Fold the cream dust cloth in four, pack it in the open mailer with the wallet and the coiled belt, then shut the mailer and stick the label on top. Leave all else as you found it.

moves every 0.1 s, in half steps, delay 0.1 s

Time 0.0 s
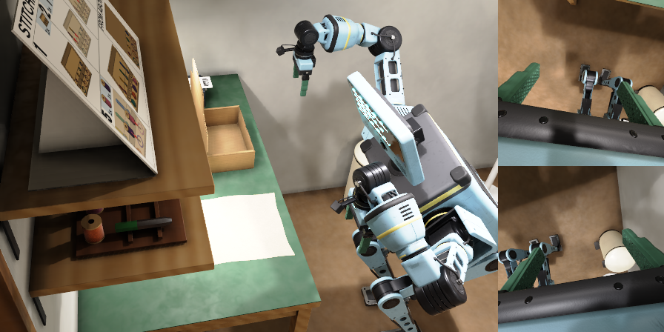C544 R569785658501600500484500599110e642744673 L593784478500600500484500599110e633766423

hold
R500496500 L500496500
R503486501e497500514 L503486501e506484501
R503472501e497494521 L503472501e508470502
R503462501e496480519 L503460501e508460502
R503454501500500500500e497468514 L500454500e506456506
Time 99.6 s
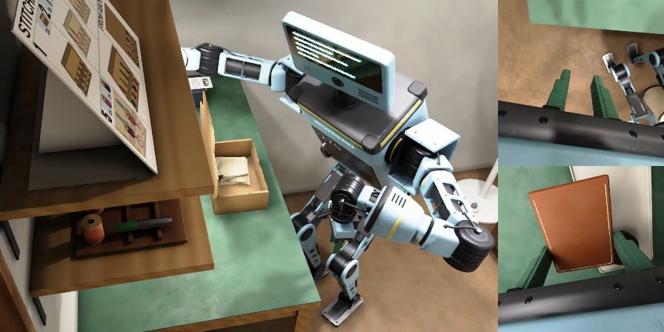C544 R424788603497600492400498504085e485756653 L580792473500600500493500600030e650749443

R608478552500502496500
R607476551498502497500
R606476552499504498500
R609476550501504497500
R613476545500504496500
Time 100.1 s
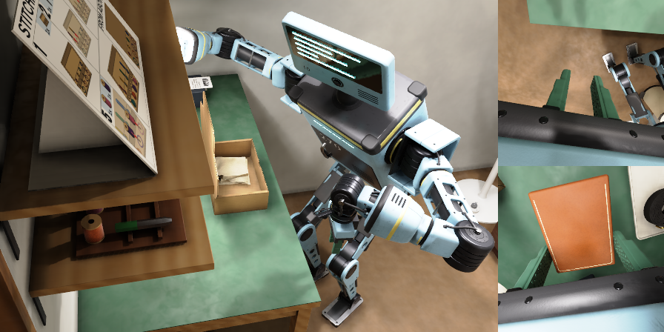C544 R453782617497600493400497507085e500753678 L580792473500600500493500600030e650749443

R615476532497506492500e560494554
R617476521496506490500
R619478501495506489500
R617478479494506487500
R603486450495500489500
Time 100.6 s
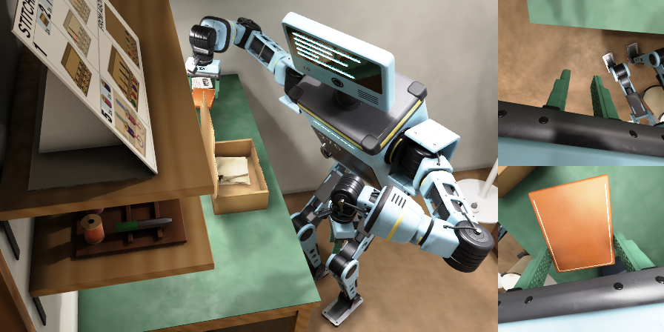C544 R484776624501600491401502513085e516752691 L580792473500600500493500600030e650749443

R586498423499490494500
R563510401501482497500
R544518390501478502500
R534522384501474506500e399506384 Le499500498
R531522384501474509500e408504371
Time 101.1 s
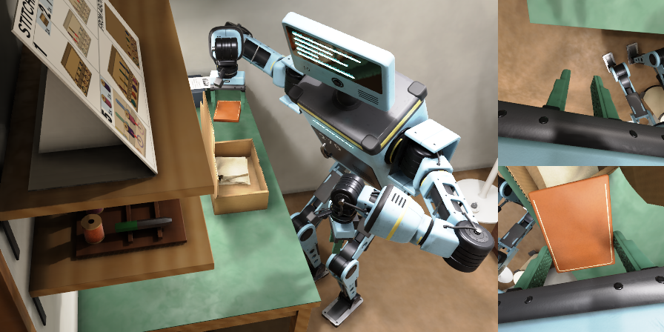C544 R504776603505600491400505503085e501752679 L580792473501600500493500600030e650749443

R529524385501474509500e422504365
R528530390500476507500
R521540413499484506500
R513548445499492503500
R506536475
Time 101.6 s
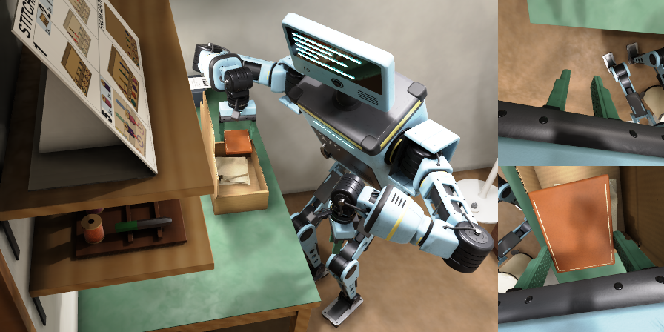C544 R510784574499600494402497482085e482754645 L580792472501600500493500600030e650750443

R502516492
hold
hold
R499518506
R496538512503500501500
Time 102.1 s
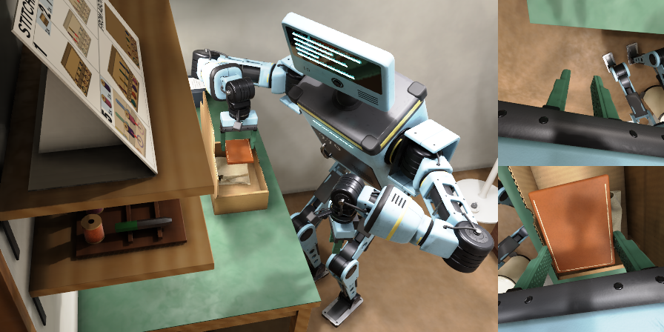C544 R511789571498600493402497480085e481756642 L580792473500600500493500600030e650750443

R495556515504502500500
R495570515504502500500
R499572510503500501500
R501566502
R503548489
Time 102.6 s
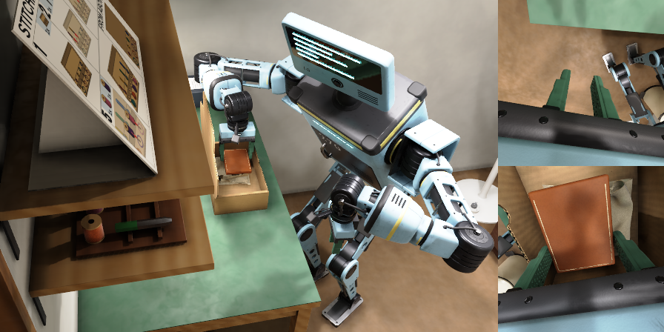C544 R510804574498600496402498481085e483763646 L580792473500600500493500600030e650750443

R504530481497500499500
R504516481
R505510485497500499500
R503506493497500499500
hold
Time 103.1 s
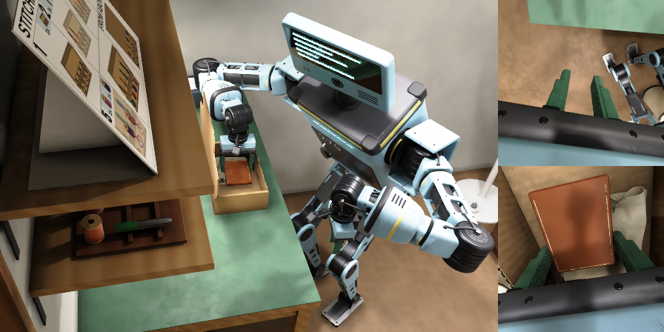C544 R511813570499600495402498481085e482768644 L580792473500600500493500600030e650750443

hold
hold
R500500500500500500517
hold
hold
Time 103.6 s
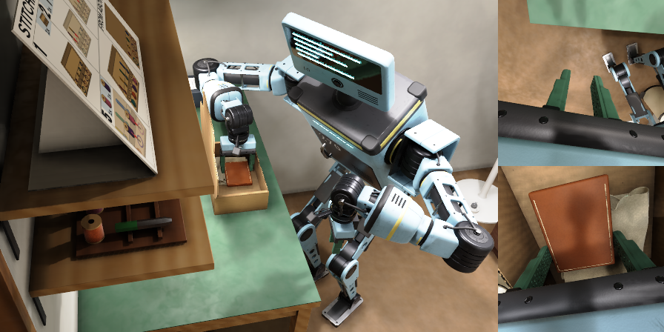C544 R511813570499600494402498481093e482768644 L580792473500600500493500600030e650750443

hold
R500490500
R500472500e498482497
R500448500e495470496
R498424504
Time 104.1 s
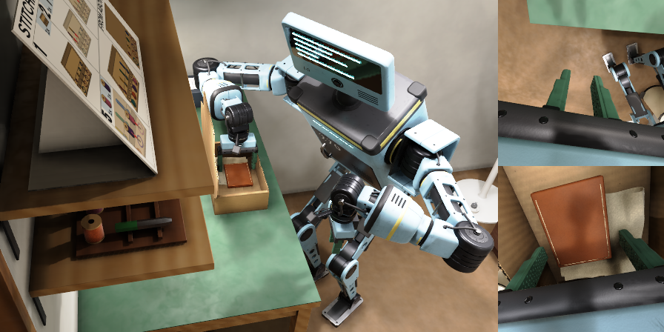C544 R511810570499600494402498481102e482766644 L580792473500600500493500600030e650749443

R497406514497502499500
R494396528497504499500
R486412553499508498500
R478440585500516496500
R473464607500522493500
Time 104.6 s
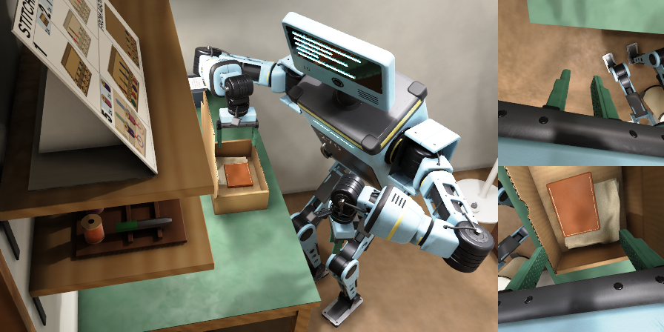C544 R510787576499600492401498484102e483756649 L580792473500600500493500600030e650749443

R472472614500524493500
R468476612500522493500
R463480610500520493500
R447486604501518497500e592494591
R428496592503510501500
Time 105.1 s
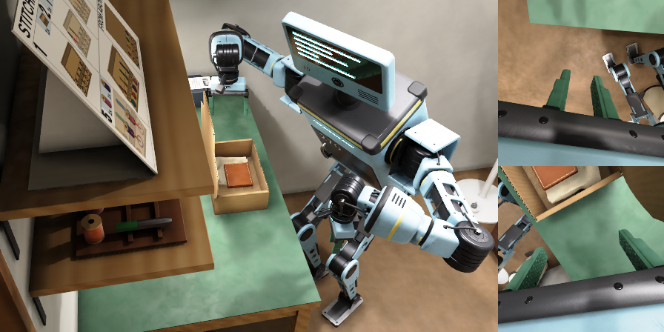C544 R502779606504599491400505504102e505752683 L580792473500600500493500600030e650749443

R407508574504502502500
R394520557505496504500
R386524541506492506500
R380524528506492506500
R377522515506492506500
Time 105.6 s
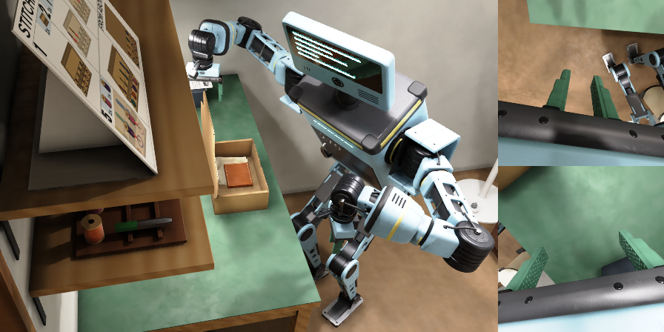C544 R478781625503600493400504506102e515751691 L580792473500600500493500600030e650749443

R378522505505494504500
R377520496505494504500
R378516489
R378516482503496505500
R380516481505496504500
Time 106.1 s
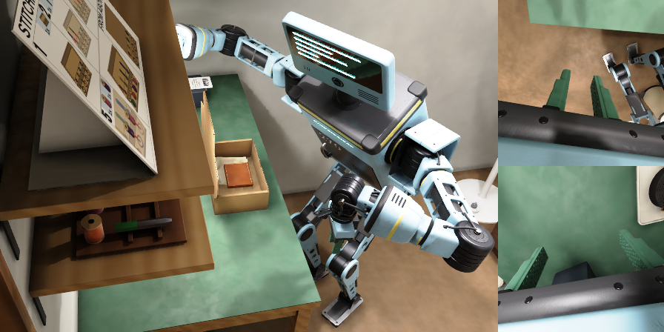C544 R446785627502600496400502501102e500754678 L580792473500600500493500600030e650749443

R384516481505496504500e436506405
R396514480504496502500e448498405
R404514482e456492403
R419520484505498504500
R435524486505498504500
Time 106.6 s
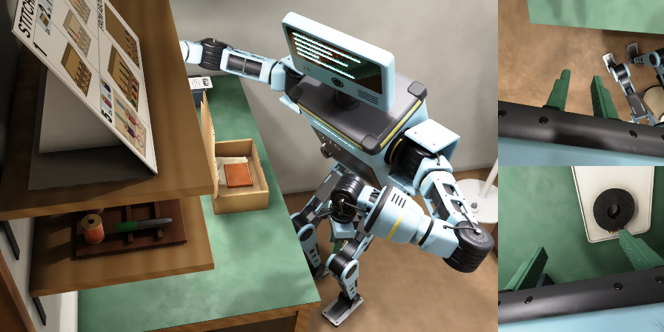C544 R417789624502600497400502498102e485755654 L580792473500600500493500600030e650749443

R445526487
R458540489502498503500
R473558491
R485558495
R493544497
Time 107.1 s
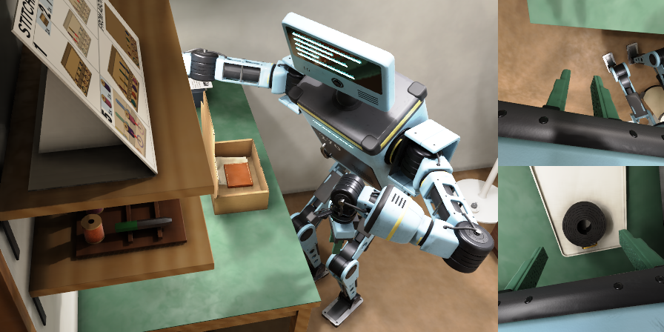C544 R405798622500600499400500496102e480755636 L580792473500600500493500600030e650749443

R499526498
hold
hold
hold
hold
R497510495502498499500
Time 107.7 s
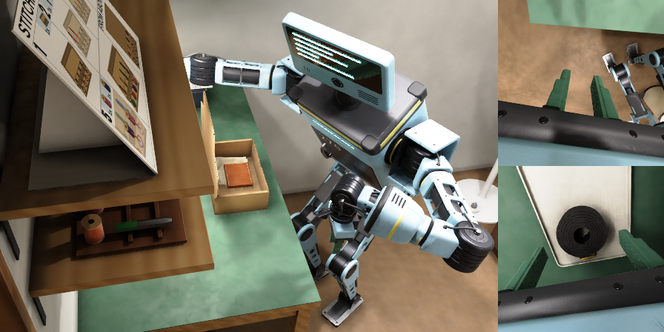C544 R404805622500600499400500496102e480758636 L580792473500600500493500600030e650749443

R495520489
R495528489
R498530497
R499526498
R500518500
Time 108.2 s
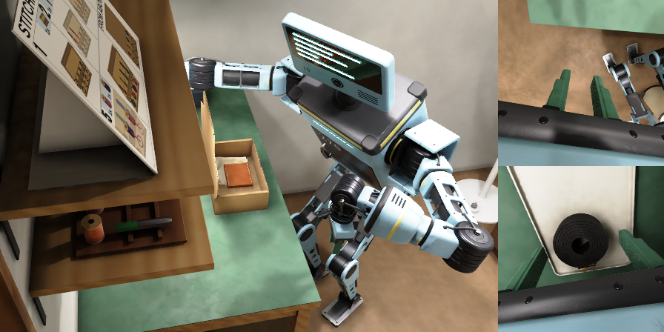C544 R403810620500600500400500495102e479759631 L580792473500600500493500600030e650749443

R500510500
hold
hold
hold
R500500500500500500466
hold
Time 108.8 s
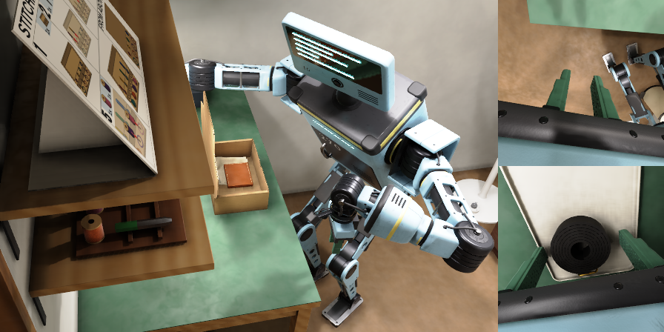C544 R403813620500600500400500495102e479760631 L580792473500600500493500600030e650749443

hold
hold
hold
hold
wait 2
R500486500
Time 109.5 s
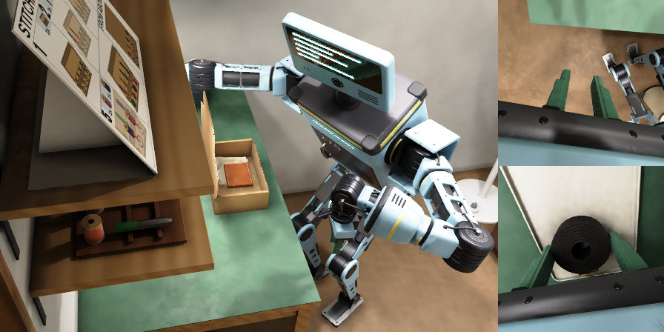C544 R403813620500600500400500495076e479760631 L580792473500600500493500600030e650749443

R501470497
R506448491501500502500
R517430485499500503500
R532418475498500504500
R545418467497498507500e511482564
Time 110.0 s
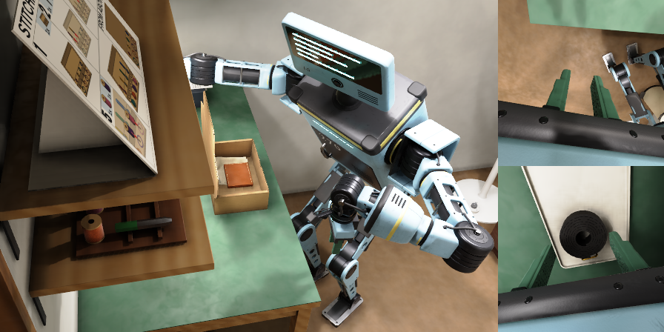C544 R405800618498600500400498495077e480757636 L580792473500600500493500600030e650749443

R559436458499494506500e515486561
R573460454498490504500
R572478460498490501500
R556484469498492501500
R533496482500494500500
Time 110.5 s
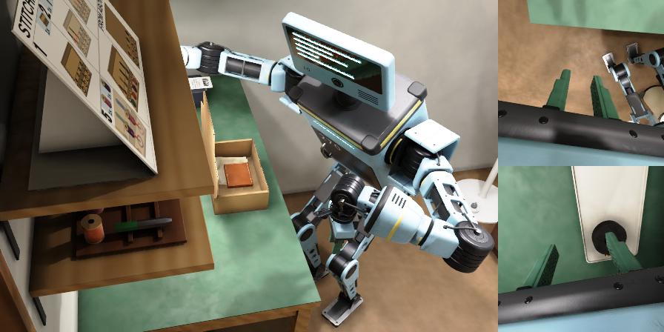C544 R422787607493600499401493489068e484756652 L580792473500600500493500600030e650749443

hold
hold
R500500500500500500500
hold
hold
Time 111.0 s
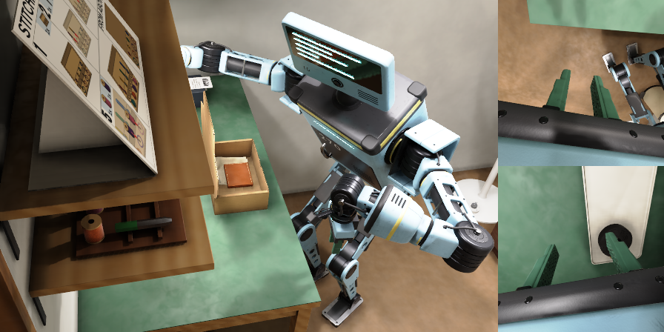C544 R425787606493600500401493487068e485756654 L580792473500600500493500600030e650749443

hold
hold
R481508512499502498528
R462516522501504497500
R443524533501506497500
R430528539500508496500
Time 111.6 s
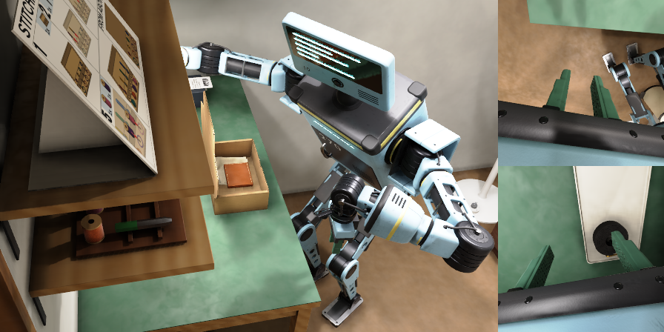C544 R419789609494600500401494489090e484756652 L580792473500600500493500600030e650749443

R435530539500508496500
R445532532501506497500
R453532530502504499500
R466538521502504499500
R480548513
